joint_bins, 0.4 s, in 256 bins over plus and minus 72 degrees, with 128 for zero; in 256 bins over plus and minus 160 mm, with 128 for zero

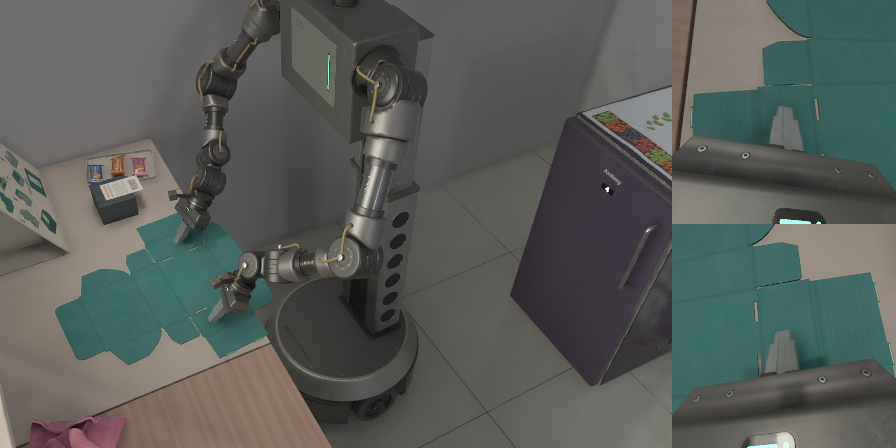R joints 26 29 -83 83 9 -48 70, 484 -171 19, 59 8 -80, 13 -99 0, 0. L joints 28 26 -81 79 4 -45 68, 509 148 19, 59 -12 -80, -21 -98 0, 0. Torso joints 909. Base. Camera 854 1274 1457, -39 -61 -69, -86 51 3

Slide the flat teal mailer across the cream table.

125 129 125 133 135 125 125 0 126 130 126 132 132 126 127 0 128 128 128 128
